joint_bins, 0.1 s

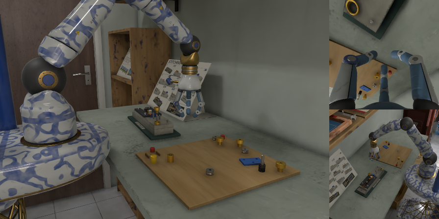R joints -7 34 -1 95 1 51 5, 546 51 97, -1 0 -100, 100 0 -1, 37, tips 0 -26 147, 23 13 146, -23 13 146. Torso joints 586. Base. Camera 39 -784 351, 42 87 -24, 90 -44 -1

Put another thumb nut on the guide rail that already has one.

140 132 132 124 125 128 102 67 128 128 128 128 128 128 128 128 128 128 128 128 128
